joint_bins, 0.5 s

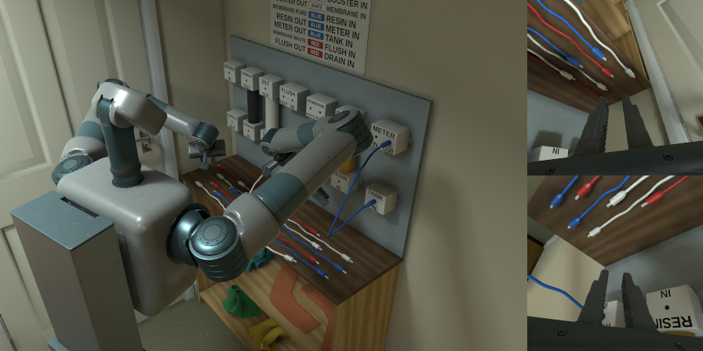R joints 109 14 -120 101 -99 95 -34, 651 -176 197, 29 -57 -77, 90 45 1, 22. L joints 104 42 -116 119 -123 92 -56, 639 320 180, 45 45 -77, -70 72 1, 22. Torso joints 707. Base. Camera -459 -746 1042, 69 50 -52, 58 -81 -2

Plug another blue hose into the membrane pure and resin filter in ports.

106 143 120 129 143 135 189 43 103 112 128 106 133 143 175 43 128 128 128 128
